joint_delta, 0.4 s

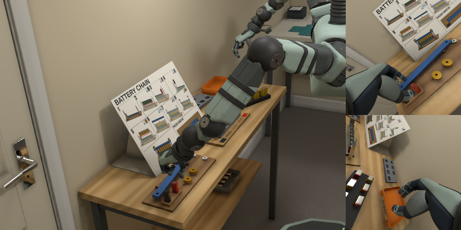R joints 163 32 -43 117 -25 -14 -62, 411 -424 995, 1 -1 -100, 94 34 0, 28, tips 12 19 104, 20 60 106, 6 60 105, -9 34 56. L joints 125 42 -15 82 -29 -19 -42, 523 419 891, -6 -20 -98, -97 25 1, 16, tips 13 -19 105, 13 -59 106, 5 -37 63, -9 -33 56. Torso joints 744. Base. Camera 204 1479 1623, 26 -86 -43, -97 -25 -7

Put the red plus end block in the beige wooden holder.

R501500499501500500499501t500500500m500500500r500500500 L414503548458493527504501t500500500i500499500m500500500r500500499 B500500500
